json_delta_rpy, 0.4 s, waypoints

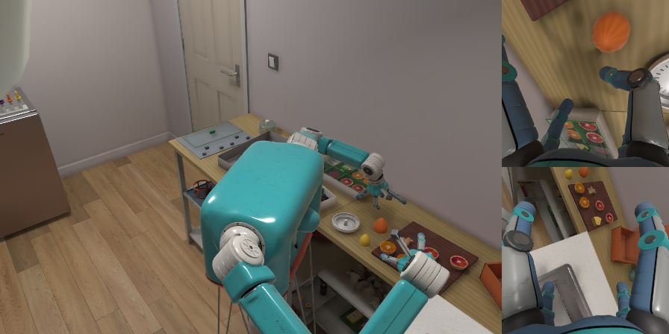R 425 -96 410, -4 77 -64, 100 3 -4, 126, tips 0 -73 123, 72 0 123, 0 72 123, -72 0 123. L 285 536 117, 20 28 -94, -5 -96 -29, 47, tips 0 30 123, 96 0 109, 0 -30 123, -92 0 112. Base. Camera 368 -912 1172, -35 77 -54, 92 40 -3

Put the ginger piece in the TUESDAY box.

{"right": {"position": {"x": -0.2, "y": 0.0, "z": 0.0}}, "left": {"position": {"x": 51.1, "y": -39.9, "z": -5.6}, "rotation": {"roll": 2.4, "pitch": 6.5, "yaw": -28.0}, "thumb": {"thumb_x": 0.0, "thumb_y": 0.7, "thumb_z": -0.4}, "index": {"index_x": -0.8, "index_y": 0.0, "index_z": 0.5}, "middle": {"middle_x": 0.0, "middle_y": -0.1, "middle_z": -0.7}, "ring": {"ring_x": -3.9, "ring_y": 0.0, "ring_z": -3.9}}, "base": {"forward": -0.1, "left": 0.0, "turn_left": 0.0}}
